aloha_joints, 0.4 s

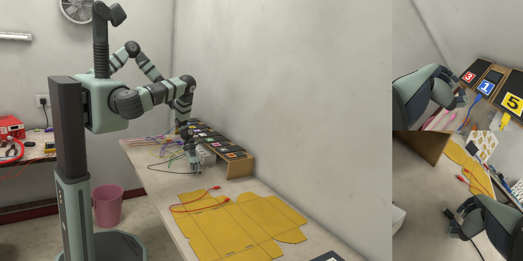R joints 108 1 19 103 55 -15 113, 403 -281 9, 10 -5 -99, -41 -91 0, 11, tips 14 22 90, 14 57 92, 5 36 62, -8 34 55. L joints 134 -2 27 105 43 11 70, 593 136 202, 41 -29 -87, -58 -82 0, 11, tips 14 -23 90, 15 -56 92, 5 -36 62, -8 -34 55. Torso joints 753. Base. Camera -411 -1117 647, 65 68 -33, 74 -67 8
[2.341, -0.032, 0.468, 1.828, 0.751, 0.184, 1.230, 0.14, 0.014, -0.023, 0.090, 0.015, -0.056, 0.092, 0.005, -0.036, 0.062, -0.008, -0.034, 0.055, 1.879, 0.021, 0.334, 1.806, 0.967, -0.264, 1.975, 0.14, 0.014, 0.022, 0.090, 0.014, 0.057, 0.092, 0.005, 0.036, 0.062, -0.008, 0.034, 0.055, 0.753, 0.000, 0.000, 0.000]

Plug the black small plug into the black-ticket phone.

[2.341, -0.032, 0.468, 1.828, 0.751, 0.185, 1.231, 0.14, 0.014, -0.023, 0.090, 0.015, -0.056, 0.092, 0.005, -0.037, 0.063, -0.008, -0.034, 0.055, 1.844, 0.036, 0.333, 1.725, 0.973, -0.335, 1.997, 0.12, 0.014, 0.024, 0.090, 0.014, 0.055, 0.091, 0.005, 0.036, 0.062, -0.008, 0.034, 0.055, 0.753, 0.000, 0.000, 0.000]
